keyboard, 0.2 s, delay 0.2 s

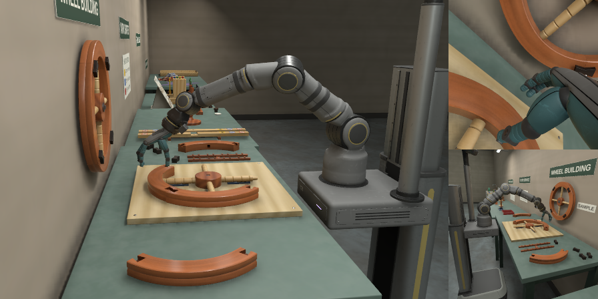R -214 374 1240, -1 100 0, -100 -1 -2, 67, tips 13 -1 104, 18 79 106, 3 79 105. Base. Camera 463, 0 26 97, 100 -1 0

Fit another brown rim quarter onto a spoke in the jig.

> f1
